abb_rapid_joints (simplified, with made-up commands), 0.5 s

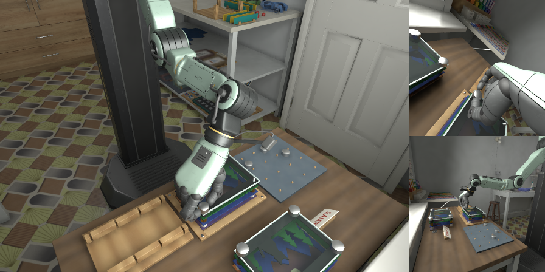R joints 5 35 60 -35 -84 72, 735 -166 788, 0 0 -100, 23 -97 0, 14, tips 22 34 128, 23 80 131, 8 54 85, -13 50 75. Torso joints 614. Base. Camera 1058 -388 1304, -65 45 -61, 56 83 1
MoveAbsJ [4.8,35.5,60.4,-35.0,-84.1,72.0], v10, fine, tool0;
g_MoveTo 13.6;
Set_thumb [22.5,33.9,128.0];
Set_index [23.3,79.5,130.8];
Set_middle [8.0,53.7,84.6];
Set_ring [-13.4,50.5,75.0];
Set_torso [614.5];
Set_base [0.0,0.0,0.0];

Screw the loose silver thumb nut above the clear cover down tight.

g_MoveTo 8.3;
Set_thumb [22.5,35.2,128.8];
Set_index [24.3,73.1,130.9];
Set_middle [8.0,53.0,89.1];
Set_ring [-13.4,48.5,80.0];
Set_base [0.1,0.0,0.0];
